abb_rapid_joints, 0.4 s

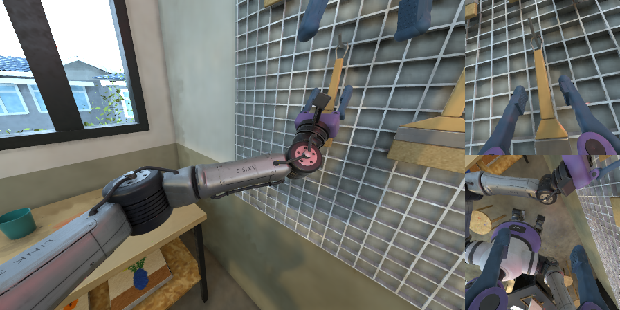R joints 169 10 -135 63 -16 115 -143, 351 -137 662, 0 0 -100, 0 -100 0, 100. L joints 92 -11 -81 70 -49 -47 -57, 563 -237 592, 59 -50 64, -68 -73 5, 55. Torso joints 220. Camera 133 2 589, 93 2 -36, 2 -100 0
T_ROB_R: MoveAbsJ [169.5,9.8,-135.0,63.0,-15.9,115.4,-142.9], vmax, fine, tool0;
T_ROB_R: g_MoveTo 100.0;
T_ROB_L: MoveAbsJ [91.8,-11.2,-80.8,69.6,-48.6,-47.2,-57.0], vmax, fine, tool0;
T_ROB_L: g_MoveTo 54.9;
Set_torso [219.5];

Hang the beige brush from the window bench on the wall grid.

T_ROB_L: MoveAbsJ [91.5,-9.8,-80.6,72.4,-47.6,-48.0,-58.6], vmax, fine, tool0;
T_ROB_L: g_MoveTo 55.0;
